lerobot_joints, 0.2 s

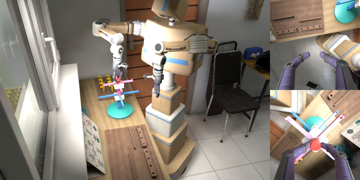R joints 98 37 -98 126 -84 3 173, 313 -239 298, 1 0 -100, 100 9 1, 24, tips 0 -20 145, 0 21 146. L joints 114 12 -108 106 -71 19 -133, 356 119 350, 0 -1 -100, -72 -70 0, 27, tips 0 22 146, 0 -22 147. Torso joints 600. Base. Camera 1355 735 1177, -65 -51 -57, -62 79 -1
{"right_j1.pos": 98.3, "right_j2.pos": 37.5, "right_j3.pos": -97.5, "right_j4.pos": 126.3, "right_j5.pos": -84.0, "right_j6.pos": 2.8, "right_j7.pos": 173.4, "right_grip.pos": 19, "right_thumb_x.pos": 0.0, "right_thumb_y.pos": -19.5, "right_thumb_z.pos": 144.9, "right_index_x.pos": 0.0, "right_index_y.pos": 21.3, "right_index_z.pos": 145.6, "left_j1.pos": 114.4, "left_j2.pos": 11.8, "left_j3.pos": -108.0, "left_j4.pos": 105.6, "left_j5.pos": -70.9, "left_j6.pos": 18.8, "left_j7.pos": -132.5, "left_grip.pos": 22, "left_thumb_x.pos": 0.0, "left_thumb_y.pos": 21.8, "left_thumb_z.pos": 146.0, "left_index_x.pos": 0.0, "left_index_y.pos": -22.0, "left_index_z.pos": 147.0, "t1.pos": 599.8, "forward.pos": 0.0, "left.pos": 0.0, "turn_left.pos": 0.0}

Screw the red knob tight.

{"right_j1.pos": 98.4, "right_j2.pos": 37.5, "right_j3.pos": -97.5, "right_j4.pos": 126.1, "right_j5.pos": -84.0, "right_j6.pos": 3.0, "right_j7.pos": 173.1, "right_grip.pos": 8, "right_thumb_x.pos": 0.0, "right_thumb_y.pos": 1.0, "right_thumb_z.pos": 135.4, "right_index_x.pos": 0.0, "right_index_y.pos": -9.7, "right_index_z.pos": 130.6, "left_j1.pos": 114.4, "left_j2.pos": 11.7, "left_j3.pos": -108.0, "left_j4.pos": 105.5, "left_j5.pos": -70.9, "left_j6.pos": 18.8, "left_j7.pos": -132.6, "left_grip.pos": 22, "left_thumb_x.pos": 0.0, "left_thumb_y.pos": 22.3, "left_thumb_z.pos": 145.7, "left_index_x.pos": 0.0, "left_index_y.pos": -21.9, "left_index_z.pos": 147.0, "t1.pos": 599.6, "forward.pos": 0.0, "left.pos": 0.0, "turn_left.pos": 0.0}
